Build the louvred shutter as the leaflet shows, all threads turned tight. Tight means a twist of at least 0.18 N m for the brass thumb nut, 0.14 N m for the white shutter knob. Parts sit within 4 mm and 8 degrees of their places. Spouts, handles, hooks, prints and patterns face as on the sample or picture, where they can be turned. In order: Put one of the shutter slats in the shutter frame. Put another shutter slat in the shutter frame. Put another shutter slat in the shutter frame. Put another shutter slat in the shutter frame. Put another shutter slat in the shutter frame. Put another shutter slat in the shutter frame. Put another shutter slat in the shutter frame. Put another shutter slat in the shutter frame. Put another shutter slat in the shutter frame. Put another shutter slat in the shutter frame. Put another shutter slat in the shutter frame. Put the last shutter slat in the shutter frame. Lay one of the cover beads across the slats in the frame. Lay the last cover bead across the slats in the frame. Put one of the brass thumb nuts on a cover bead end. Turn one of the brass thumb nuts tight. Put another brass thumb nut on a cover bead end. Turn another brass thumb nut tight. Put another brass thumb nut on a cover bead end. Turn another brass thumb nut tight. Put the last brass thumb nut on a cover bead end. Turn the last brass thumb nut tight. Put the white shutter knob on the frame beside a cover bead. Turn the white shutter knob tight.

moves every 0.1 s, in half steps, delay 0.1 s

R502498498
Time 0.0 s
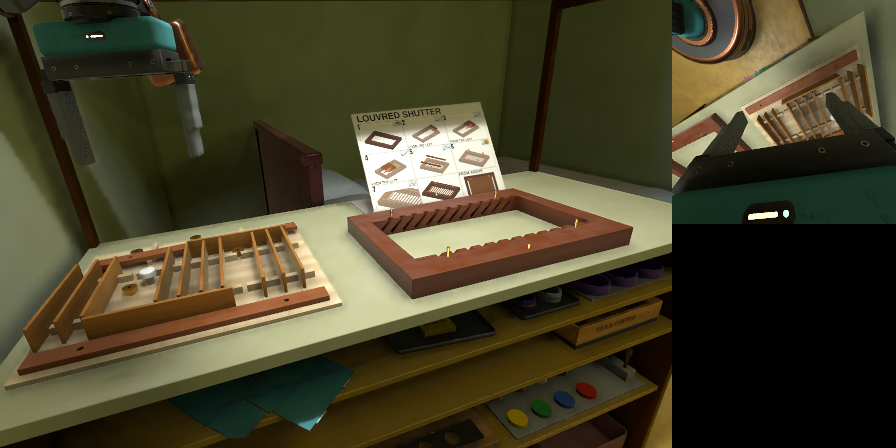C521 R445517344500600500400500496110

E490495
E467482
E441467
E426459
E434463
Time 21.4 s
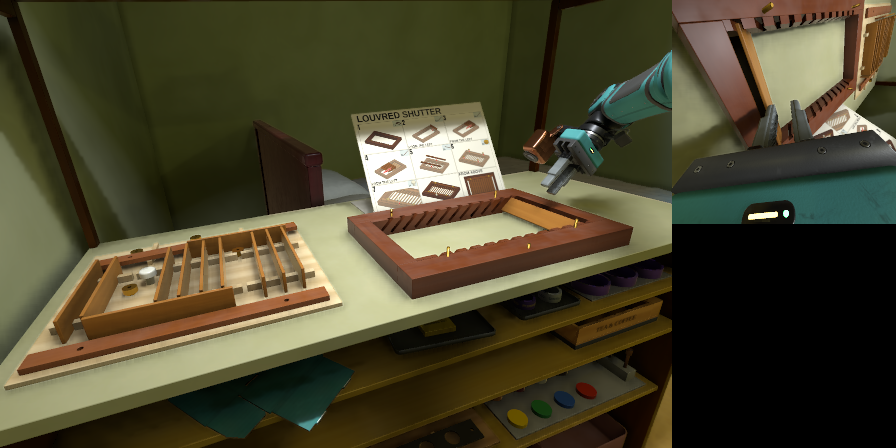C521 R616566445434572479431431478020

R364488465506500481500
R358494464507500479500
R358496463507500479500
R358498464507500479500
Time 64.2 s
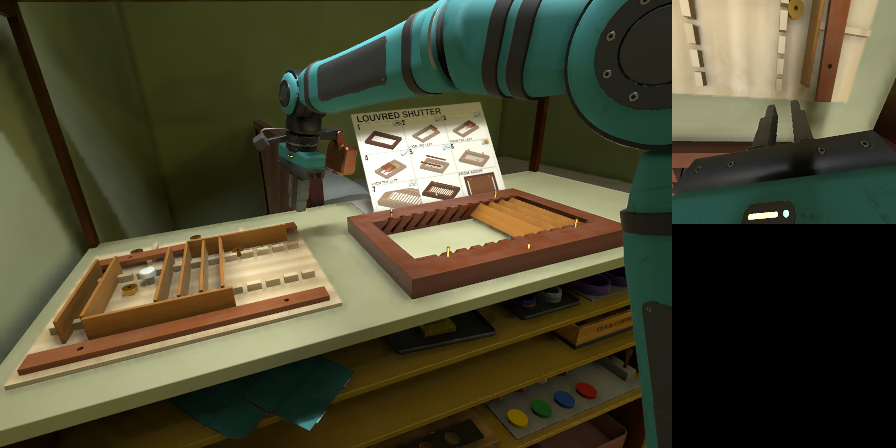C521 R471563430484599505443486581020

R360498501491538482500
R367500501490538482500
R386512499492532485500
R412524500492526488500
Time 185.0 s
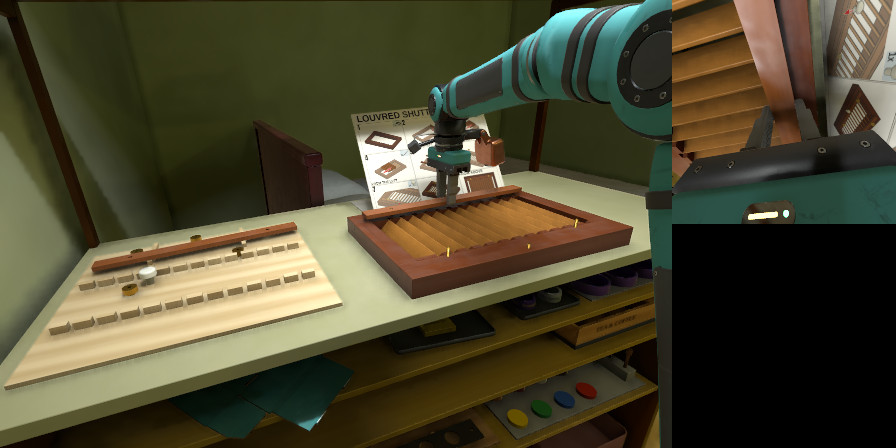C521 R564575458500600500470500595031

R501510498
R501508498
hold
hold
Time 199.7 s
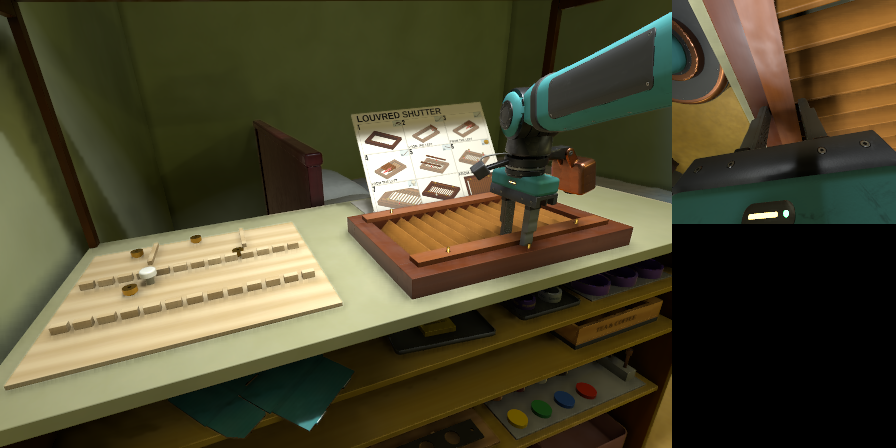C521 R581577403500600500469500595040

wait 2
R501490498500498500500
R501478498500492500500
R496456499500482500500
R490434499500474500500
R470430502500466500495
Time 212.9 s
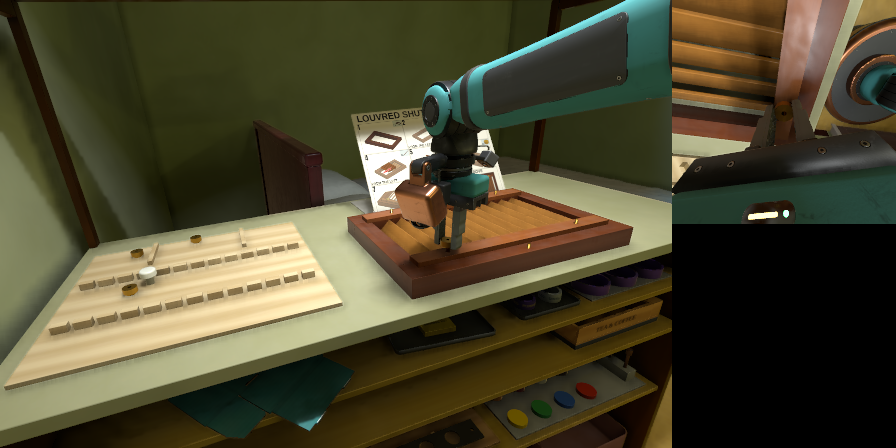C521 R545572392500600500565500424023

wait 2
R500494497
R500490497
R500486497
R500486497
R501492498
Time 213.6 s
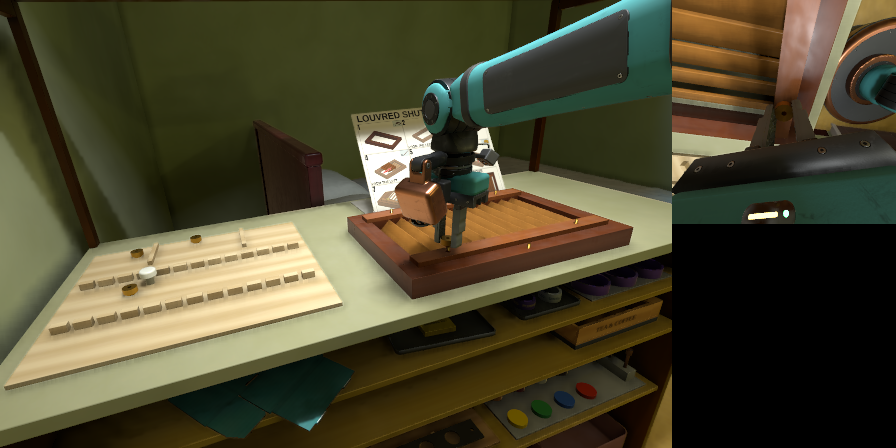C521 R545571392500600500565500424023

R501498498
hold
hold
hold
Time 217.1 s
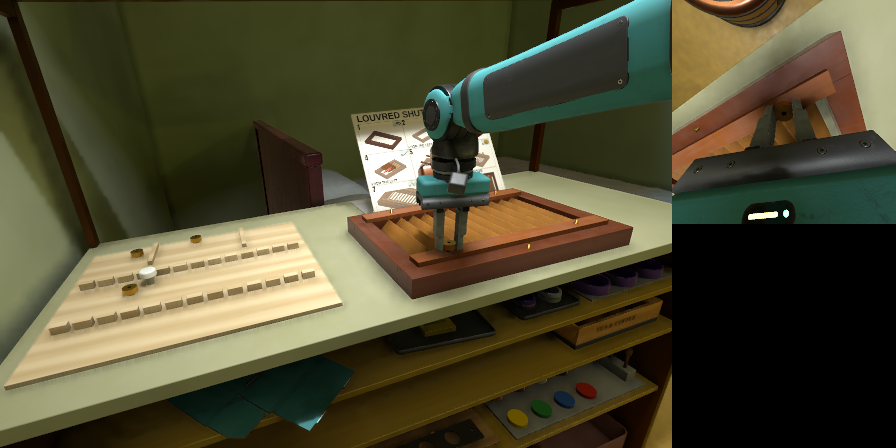C521 R545574392500600500400500509024

R499498498500646500500
R499498498500646500500
R499498498500646500500
R498498499500646500500
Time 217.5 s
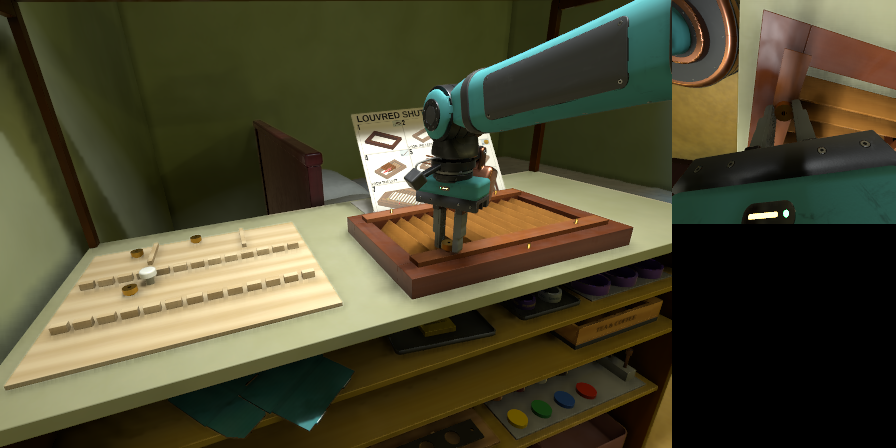C521 R545574392500600500437500578024

R501498498500646500500
R501498498500646500500
R500498498500646500500
R500498498500646500500
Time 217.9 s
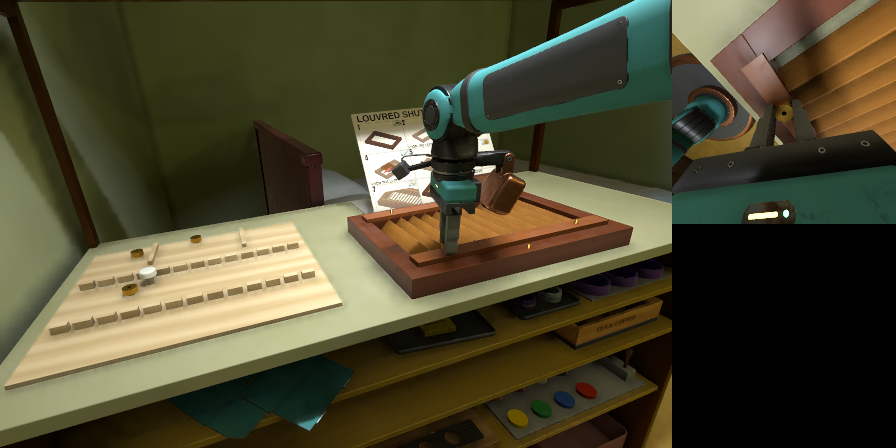C521 R545574392500600500512500599024

R499498498500632500500
R501498497500556500500
R500498497500470500511
R500498497500398500500
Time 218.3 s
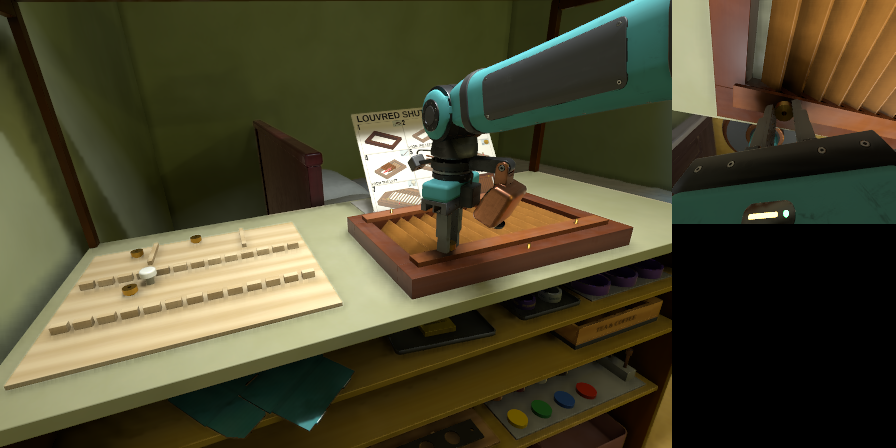C521 R545574392500600500574499567024

R501498499500366500500
R502498499500356500500
R502498499500354500500
R500498498500352500500
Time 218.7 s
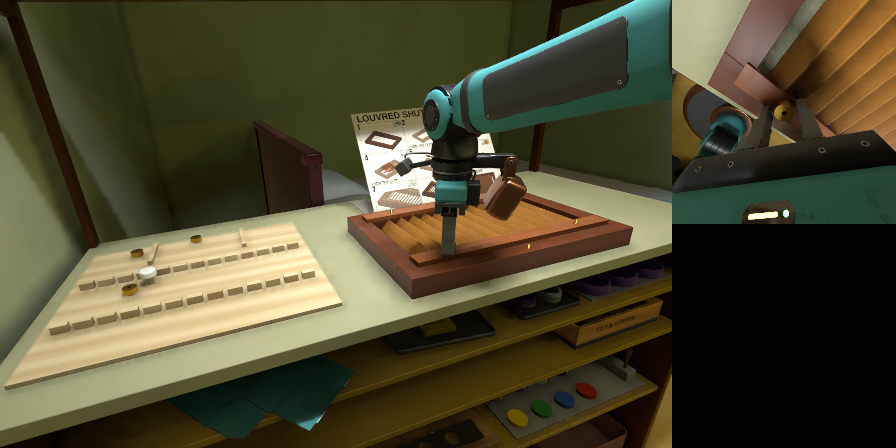C521 R545574392500600500522500598035

R500498498500352500500
R500498498500352500500
R501498498500354500500
R501498498500354500500
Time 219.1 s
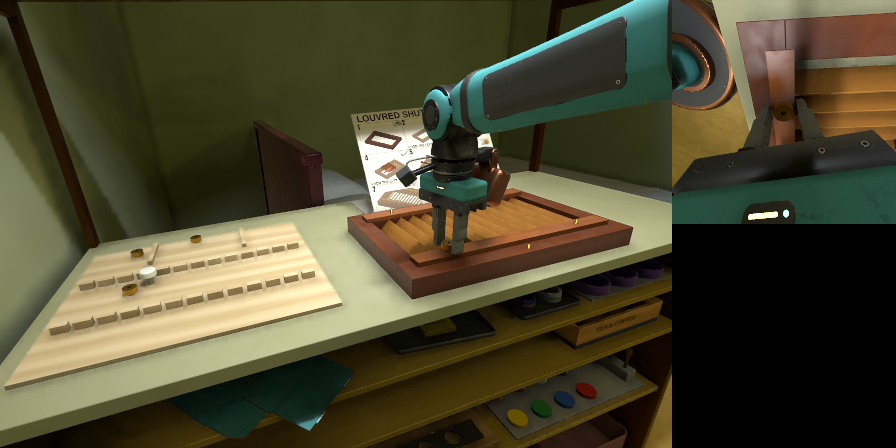C521 R545574392500600500444500583035

R500498497500354500500
R501498497500352500500
R501498497500352500500
R502498498500352502500
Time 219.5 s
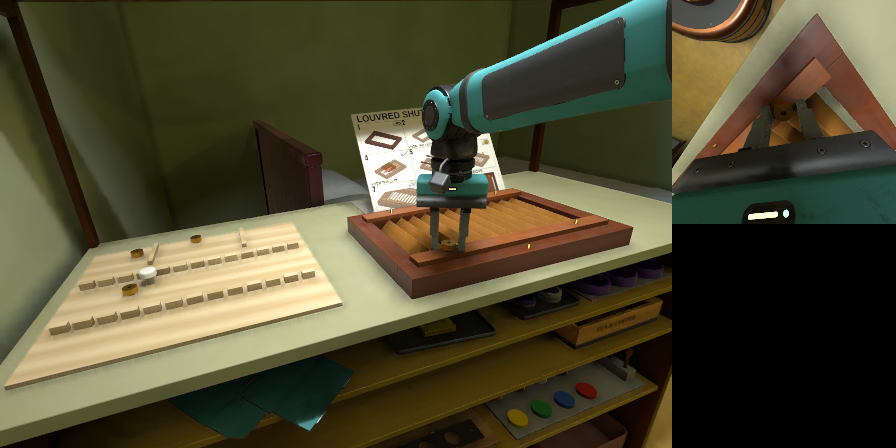C521 R545574392500600500402500517035

R500498498500354502500
R500498498500354502500
R501496498500354500500
R501496498500354500500
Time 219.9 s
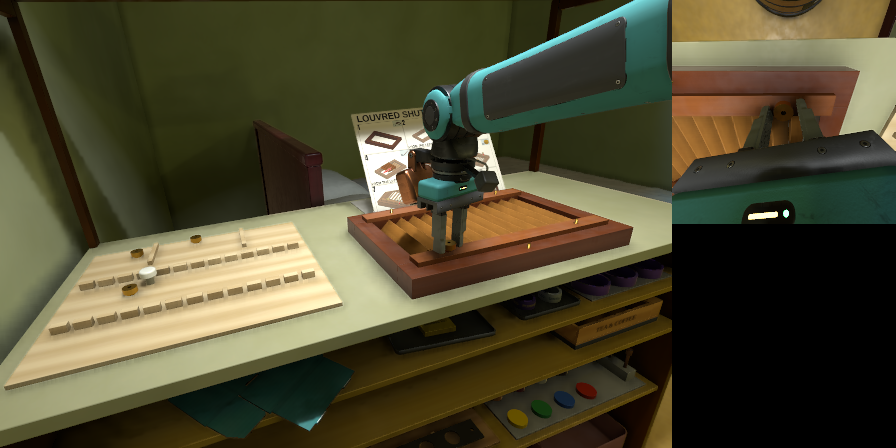C521 R545574392500600500420500441035

R501498499500354500500
R501498497500352500500
R501498497500352500500
R500498498500352500500
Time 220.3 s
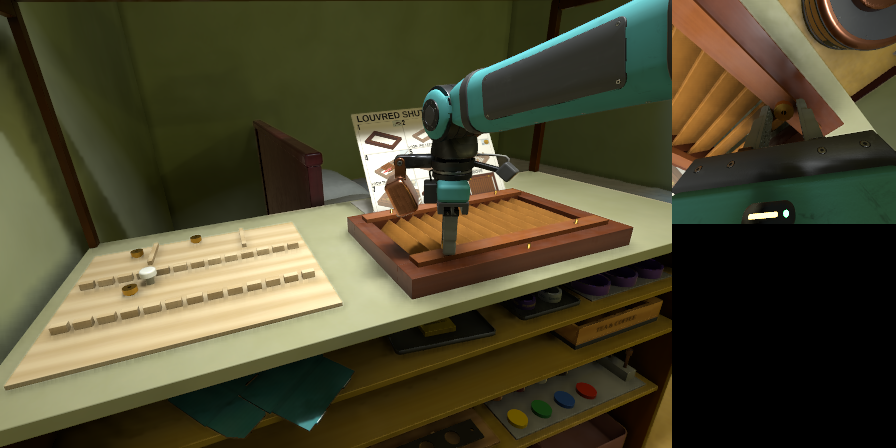C521 R545574392500600500487500401035

R500498498500354500500
R501498498500354500500
R501498498500354500500
R501498498500354500500
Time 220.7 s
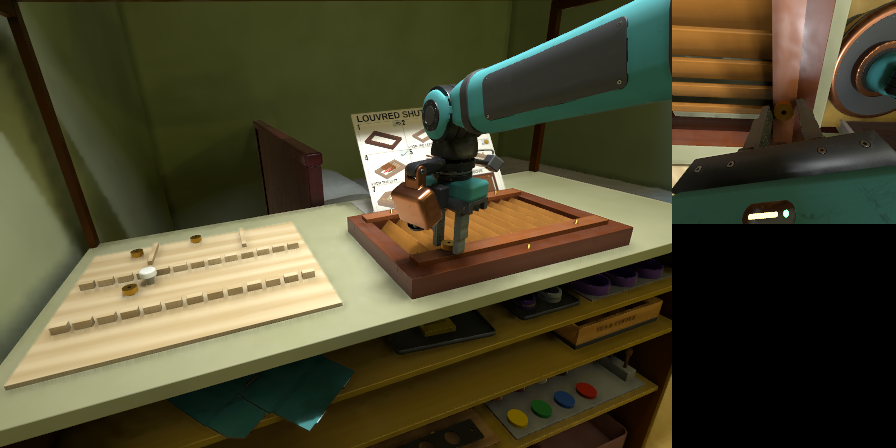C521 R545574392500600500563500422035

R502498499500360500500
R500498500500398500500
R499498498500442500500
R500498498
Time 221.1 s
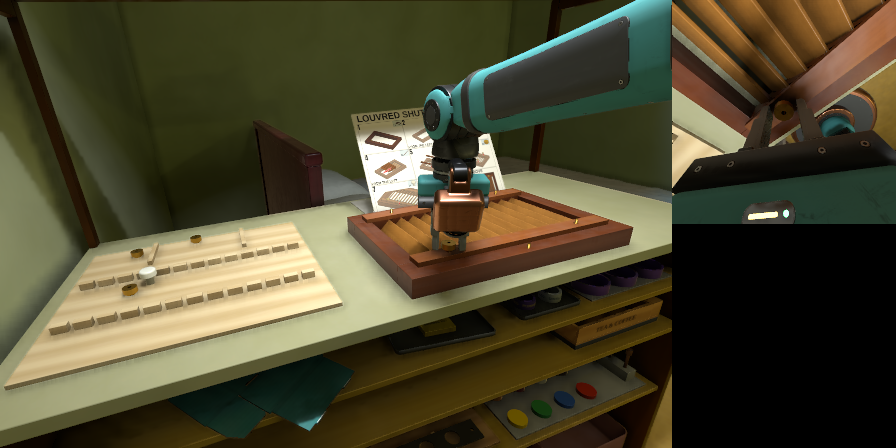C521 R545574392500600500599500487035

hold
hold
hold
R500498498500544500486
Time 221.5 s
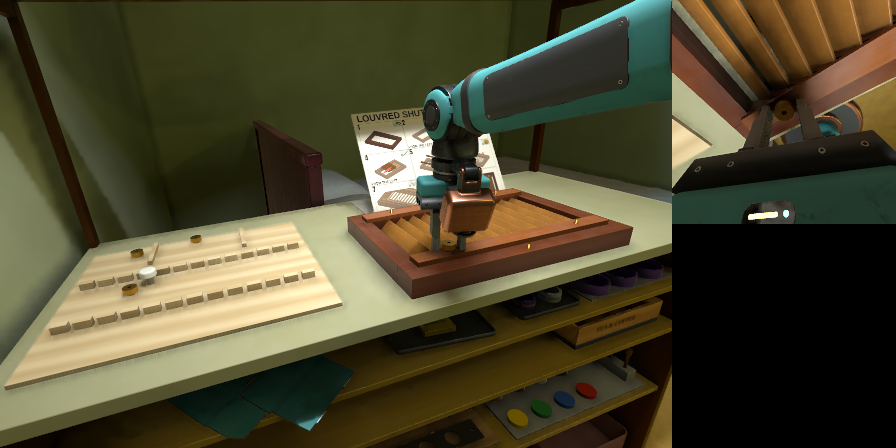C521 R545574392500600500600500497035

R500498498500590500500
R500498498500628500500
R500498498500642500500
R501498497500646500496
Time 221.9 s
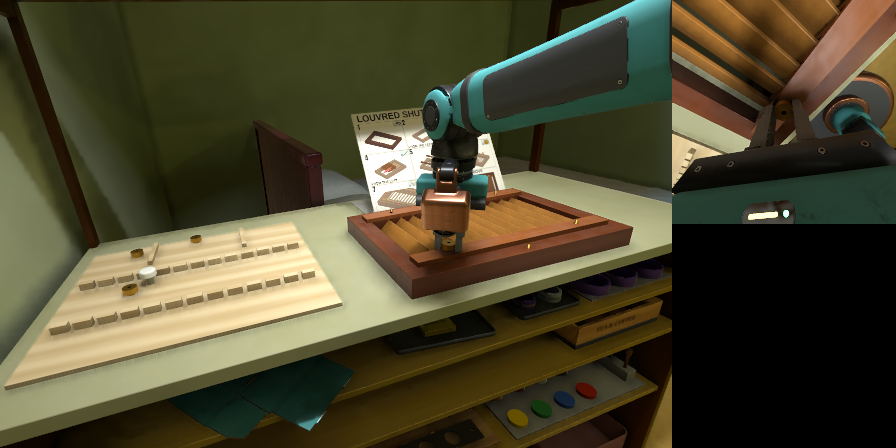C521 R545574392500600500588500453024

R502498499500648500500
R501498499500648500500
R501498498502646501500
R501498498502646501500
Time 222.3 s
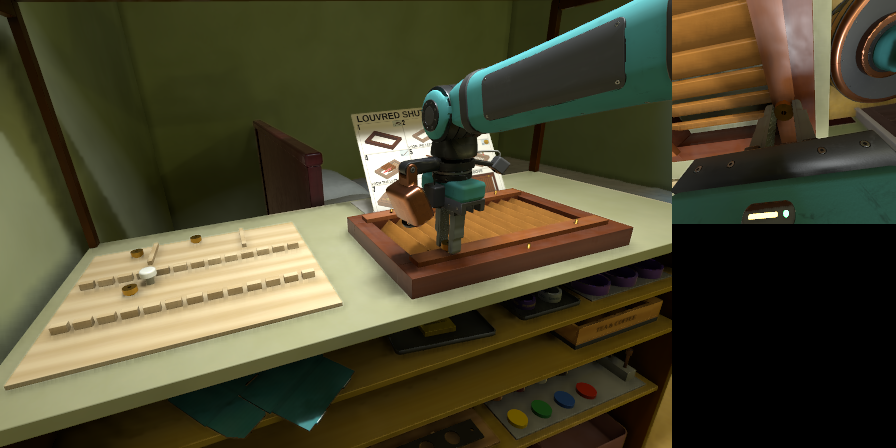C521 R545574392500600500527500404024

R500498498502646500500
R500498498500648500500
R501498498500648500500
R501498497500648500500
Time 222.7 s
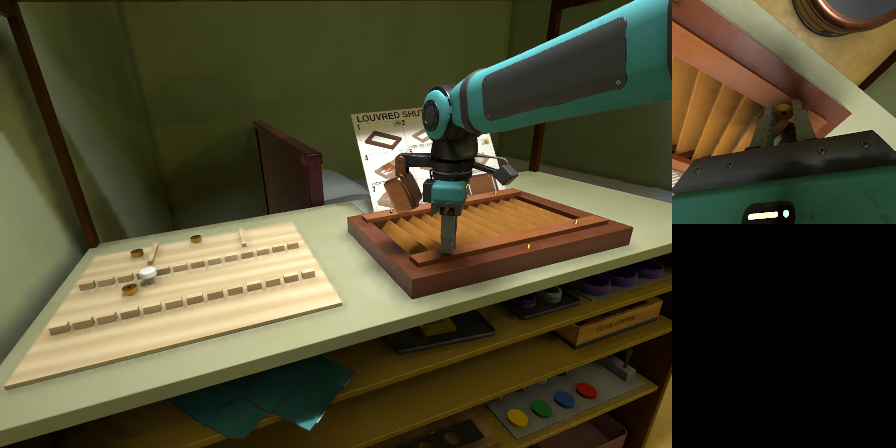C521 R545574392500600500449500414024

R500498497500646500500
R500498497500646500500
R501498498500646500500
R501498498500648500500
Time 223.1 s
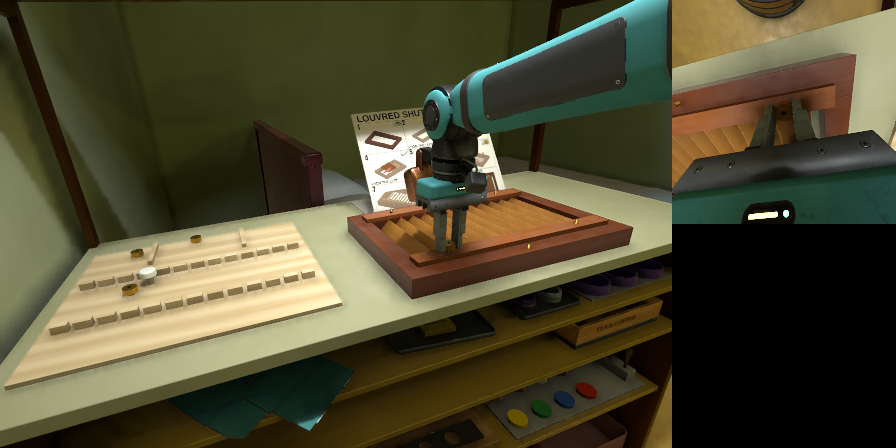C521 R545574392500600500403500477024

R500498498500648500500
R500498498500648500500
R501498498500646500500
R501498497500646500500
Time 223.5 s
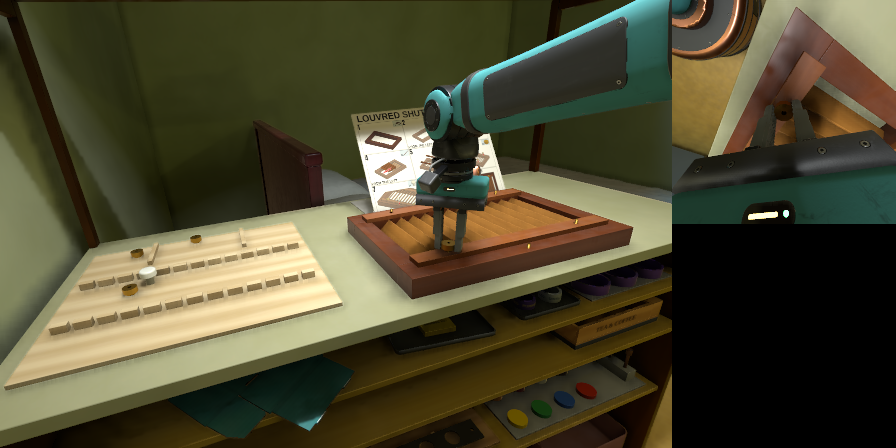C521 R545574392500600500417500555024

R500498497500646500500
R500498497500648500500
R499498497498648499500
R501498498498648499500
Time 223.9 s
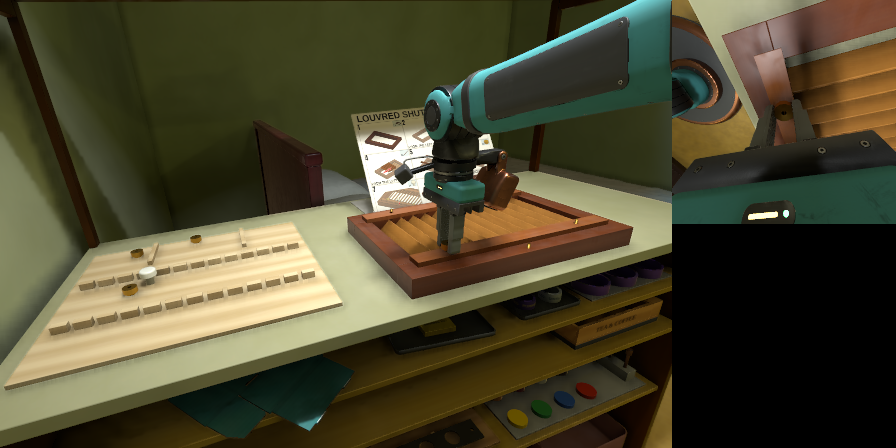C521 R545574392499600500482500598024

R500498498500646500500
R500498498500646500500
R499498498500632500500
R501498497500558500500
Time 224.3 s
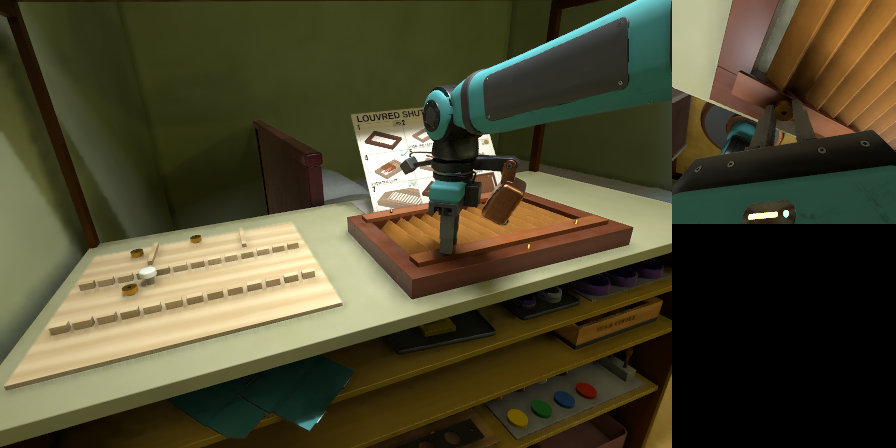C521 R545574392500600500559500581024

R500498497500470500511
R500498497500398500500
R500498497500364500500
R502498499500356500500
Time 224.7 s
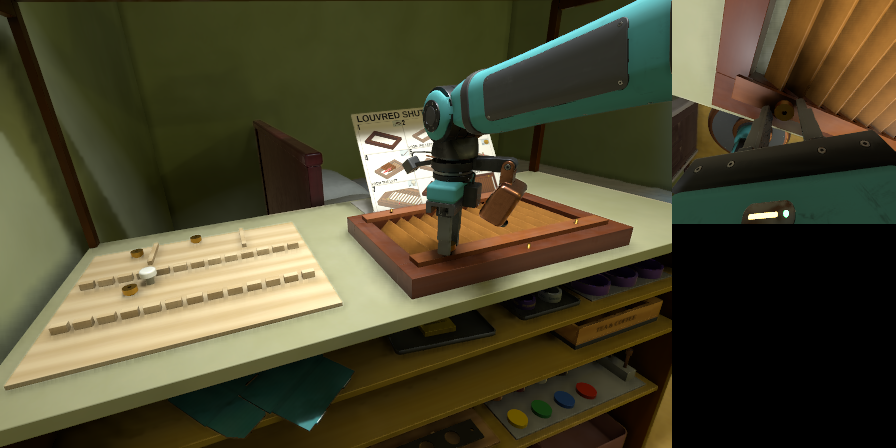C521 R545574392500600500550500587035

R502498499500354500500
R500498498500354500500
R500498498500352500500
R500496498500352500500
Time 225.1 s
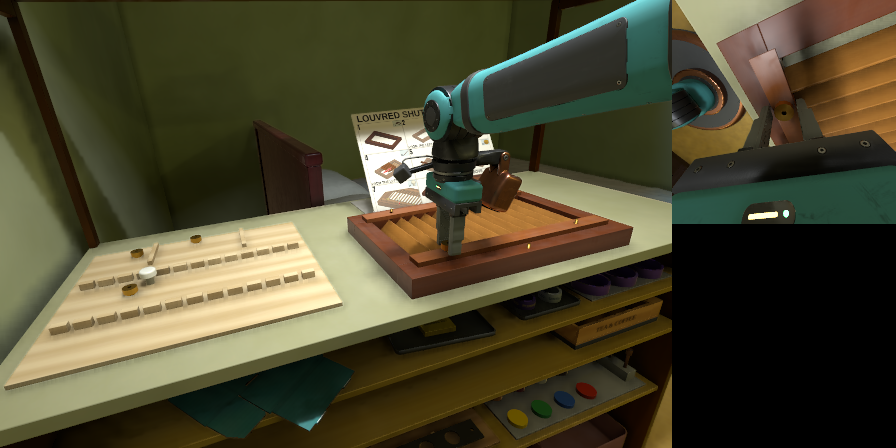C521 R545574392500600500472500596035

R501496498500352500500
R501498498500354500500
R500498497501354501500
R501498497501354502500
